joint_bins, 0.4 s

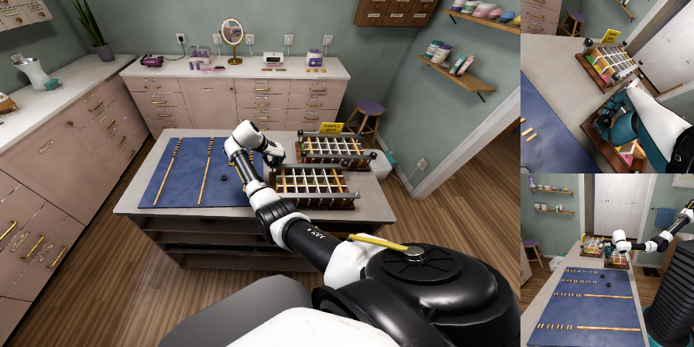R joints 41 -1 58 -40 -100 89, 559 -337 100, 1 -3 -100, -9 -100 3, 20, tips 16 29 124, 24 63 125, 6 65 125, -10 43 56, -22 42 51. Torso joints 433. Base. Head -26 48. Camera 66 -37 674, 60 -29 -75, -44 -90 0

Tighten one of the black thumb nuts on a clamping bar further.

144 128 99 132 114 168 13 128 128 128 128 128 128 128 128 128 128 128 128 128 128 128 128 128 128 128 128 128
